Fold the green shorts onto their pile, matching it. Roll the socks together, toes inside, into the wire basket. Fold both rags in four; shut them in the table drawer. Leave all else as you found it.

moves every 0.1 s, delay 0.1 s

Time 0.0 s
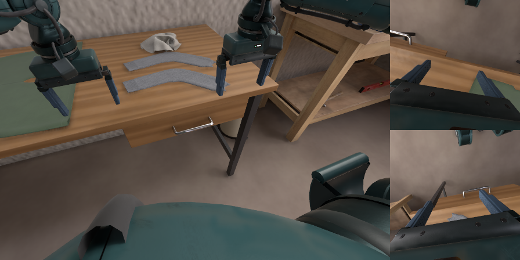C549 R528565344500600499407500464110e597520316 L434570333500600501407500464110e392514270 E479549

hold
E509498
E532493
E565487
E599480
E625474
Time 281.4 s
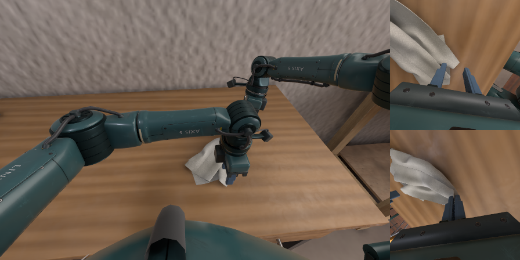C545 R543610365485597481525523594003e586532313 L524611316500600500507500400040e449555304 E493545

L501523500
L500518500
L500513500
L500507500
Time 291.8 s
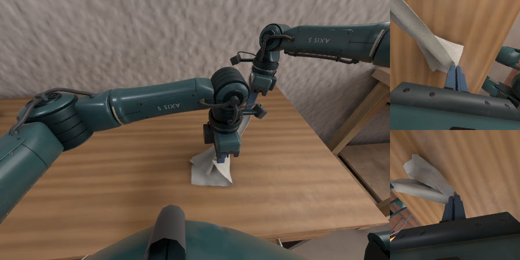C545 R542587363486598490523513596003e592520308 L516592319504600500509500400002e440547306 E493545

R498468495503497501500e506485491 L480466506501500497500
R497470494502496501500e503485493 L479467507500499498500
R495472494502496501500e502487494 L477468509500499498500
R494474493502495501500e501488494 L476469510e478476498
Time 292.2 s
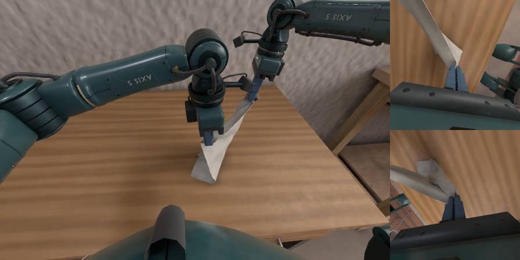C545 R541573361485599493517509598003e595514305 L507578322509600501509500400002e431541305 E493545

R492475492502495501500e500489495 L476470510500500498500e478476496
R491476491502495500500 L475469511e478477494
R489477491502496500500 L474471512499499499500e480477493
R488478491502496500500 L474472513500499499500e480479492
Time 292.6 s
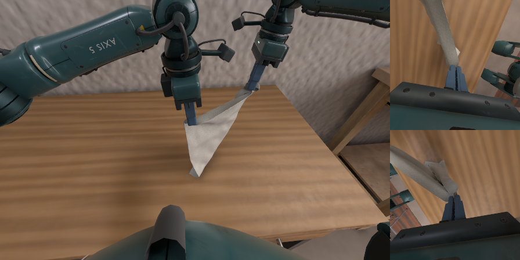C545 R537563357484599495510506599003e595509302 L496564327511599501509500400002e422532304 E493545

R488478491502495501500 L473473514500499498500
R487477490502495501500 L472474513e481487491
R486478490502495500500 L471475513500500499500e482480489
R484477490502494500500 L471475513500500499500e483481489
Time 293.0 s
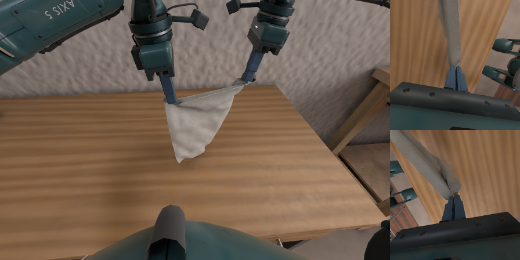C545 R532553353483599497504504600003e594505301 L485553332514599502510500401002e414524300 E493545

R482478489501493500500 L470476514e485483489
R480478489502493500500 L469478514500500499500e485483488
R479480489502493500500 L469479514e488484489
R482483491501494499500 L473483511
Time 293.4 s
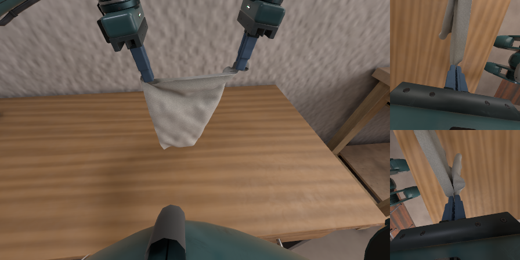C545 R524544349483599498494501600003e590500301 L473543338516599502510500401002e407517296 E493545

R486488494501496499500 L480489509
R493494497 L489495505e497494496
hold
L499500500500499501500
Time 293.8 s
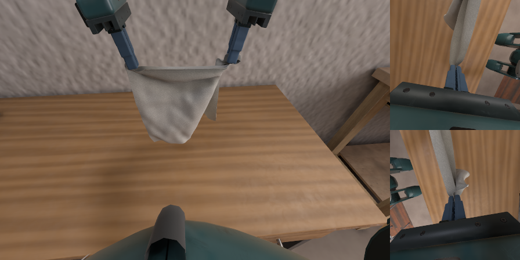C545 R518539346483599499489500599003e586497301 L466539341517599502510500400002e405513293 E493545

hold
hold
hold
hold
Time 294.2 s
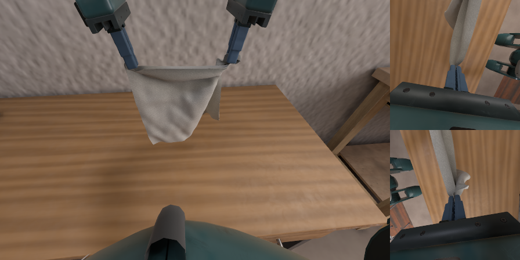C545 R518539346483599499489499599003e586497301 L466539341517599502511500401002e405513293 E493545

hold
hold
hold
hold
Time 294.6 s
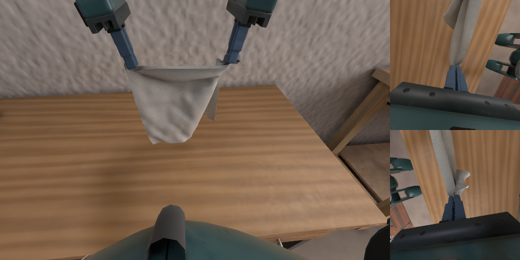C545 R518539346483599499489500599003e586497301 L466539341517599502511500401002e405513293 E493545

hold
hold
hold
hold
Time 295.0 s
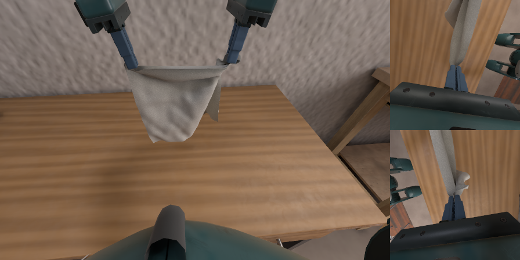C545 R518539346483599499489500599003e586497301 L466539341517599502511500401002e405513293 E493545

hold
hold
hold
hold
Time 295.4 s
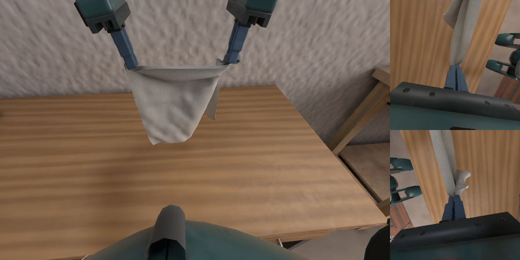C545 R518539346483599499489500599003e586497301 L466539341517599502511500401002e405513293 E493545

hold
hold
hold
hold
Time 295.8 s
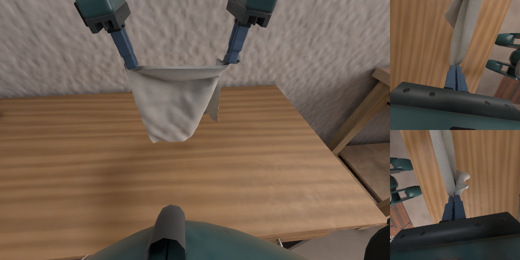C545 R518539346483599499489500599003e586497301 L466539341517599502511500401002e405513293 E493545

hold
hold
hold
hold
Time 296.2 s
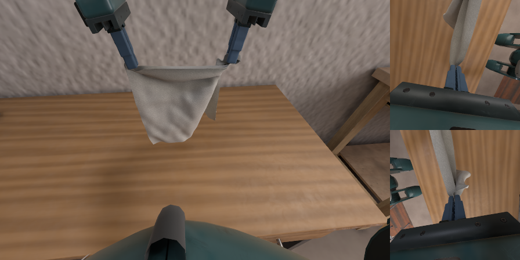C545 R518539346483599499489500599003e586497301 L466539341517599502511500401002e405513293 E493545

hold
hold
hold
hold
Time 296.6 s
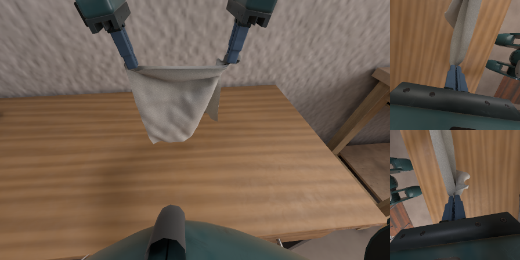C545 R518539346483599499489500599003e586497301 L466539341517599502511500401002e405513293 E493545

hold
hold
hold
R495501506 L493501505
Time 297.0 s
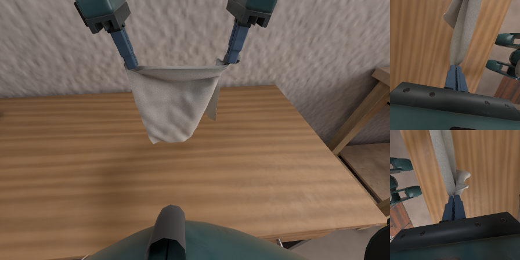C545 R518539346483599499489500599003e586497301 L466539341517599502511500401002e405513293 E493545

R488501512501500500500 L486501511501500501500
R479501519502500500500 L478502518502500501500
R473500523503500500500 L472502522503500501500
R469500525504500499500 L469502523504499501500
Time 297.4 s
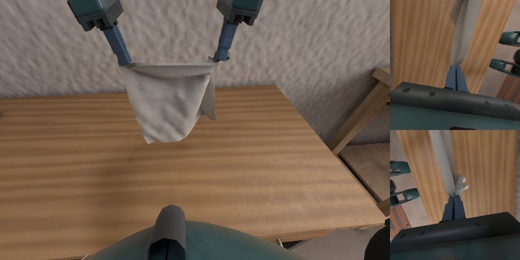C545 R511539352482598500489498599003e581497304 L460539346516599504510502401002e404513293 E493545

R468501525504500499500 L468502523504499501500
R467501524504500500500 L467502523504500501500
R467502523504501501500 L468503523504500501500
R468508521505501500500 L468509520505499501500
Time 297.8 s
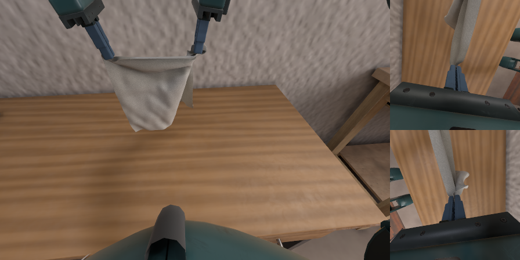C545 R498539361482598505489493599003e565498309 L446539356516598509510507401002e401514291 E493545

R471516518505500500500 L470516517505499501500
R477526514504500500500 L476525512504500501500
R484533509504500500500 L483532508503500501500
R493537500e506508503 L493535498
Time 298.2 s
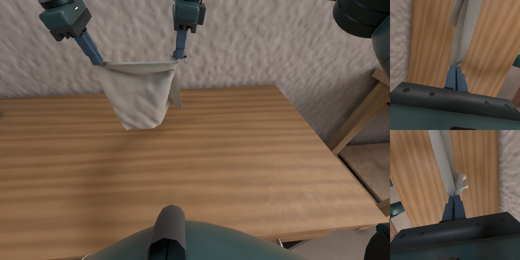C545 R487547368482598511489487599003e553502311 L435547362515598515511513401002e397518290 E493545

R499536489 L499535487
R503532480 L502531478
R504530474 L503528473
R505527471 L503526470
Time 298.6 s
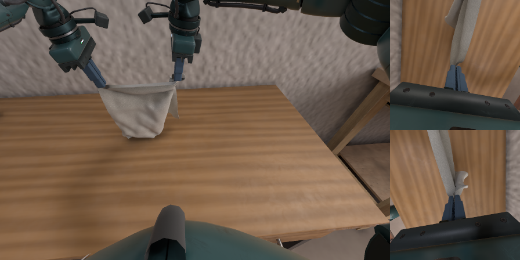C545 R486561362482598513489485598003e557505313 L434561356515598516511515402002e390526286 E493545

R505526469 L503525468500500500500
R504526470 L504525468
R504527471500501500500 L504526469e483508480
R504528472 L503527471500500500500
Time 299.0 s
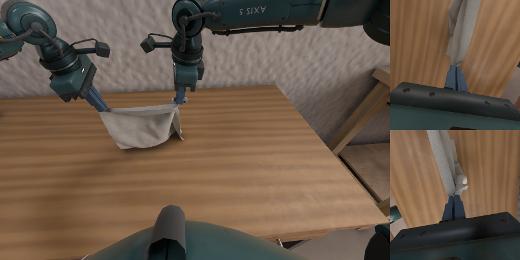C545 R487572349482598513489485598003e565505312 L436572344515597517511515402002e381531278 E493545

R504528473501500500500e507499499 L503527472501500500500
R504529473e504498499 L503528473
R503529473502500500500 L503529473501500500500
R504529474 L503529473501500500500
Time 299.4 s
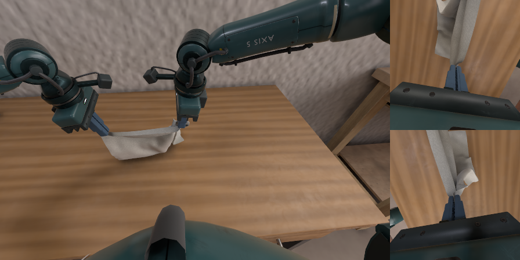C545 R489584338481597514489484598003e568505312 L437584332515597518511517402002e376535270 E493545

R503528474501500500500 L503528473502500501500
R503529473501500500500 L503528473
R504529473502500500500 L503528472501500500500
R504528473502500500500 L503528472501500500500
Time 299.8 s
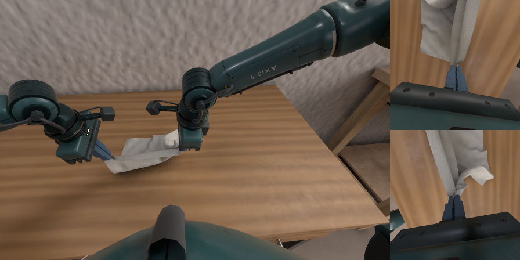C545 R490596326481597516490481598003e567506312 L439596321514597520510519402002e372539264 E493545

R503528472502500500500 L503527472502500500500
R503528472502500500500 L502527472502500500500
R503527472502500500500 L502527472502499500500
R503526472502500500500e484513506 L503526472502499501500
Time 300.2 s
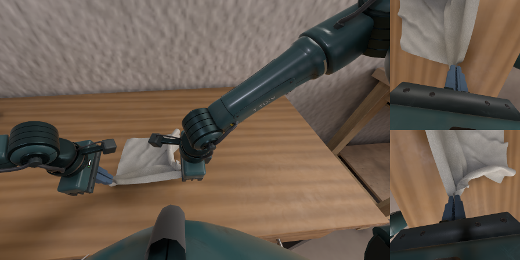C545 R491607315481596519490478597003e563509314 L440607309515596523510522403002e369544257 E493545

R504525473502500500500 L503525472502500501500
R503521478502500500500 L503520477
R502516484 L502515483501500500500
R501508492 L501508491
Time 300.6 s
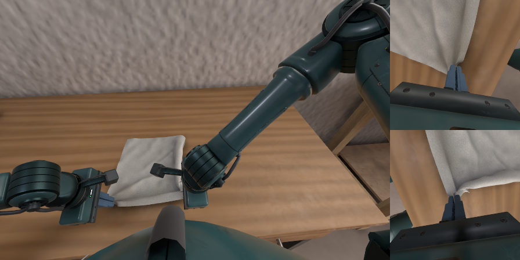C545 R492617304480596522489476596003e557516317 L441617299514596525511524404002e368548252 E493545

R501502497
hold
hold
hold
hold
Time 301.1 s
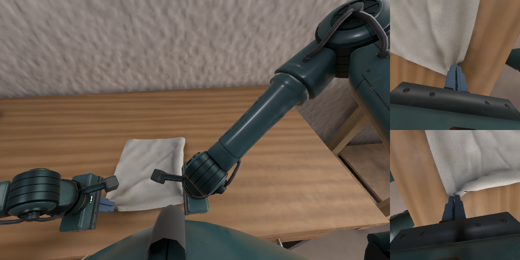C545 R493618303480596522489476596003e556518317 L441618297514596526511524404002e367548250 E493545

R500500500500500500507
hold
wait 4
R500500500500500499520
R500499500
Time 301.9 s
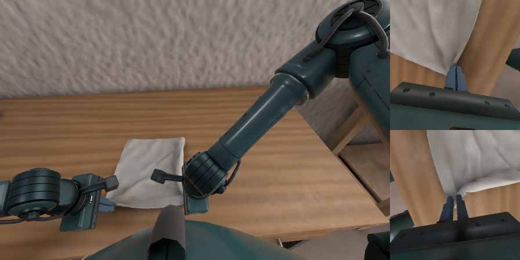C545 R493618303480596522489476596010e556518317 L441618297514596526511524404002e367548250 E493545

hold
hold
R500500500500500500510 L500500500
hold
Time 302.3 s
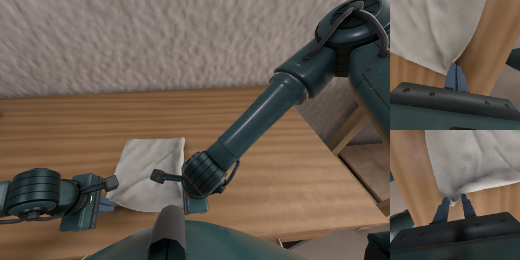C545 R493618303481596522489476596030e556518317 L441618297514596526511524404002e367548250 E493545

R500499500
hold
hold
hold
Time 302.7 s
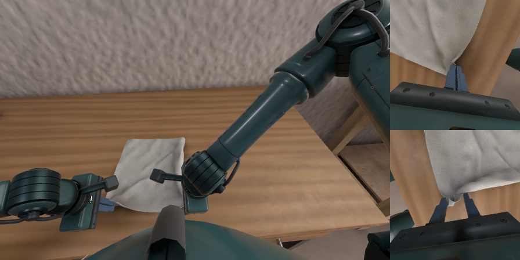C545 R492618303481596522489476596040e556518317 L441618297514596526511524404002e367548250 E493545

R502496500498500499500
R504491500495500498500
R506485500492499496500
R508482500490498494503e508476492
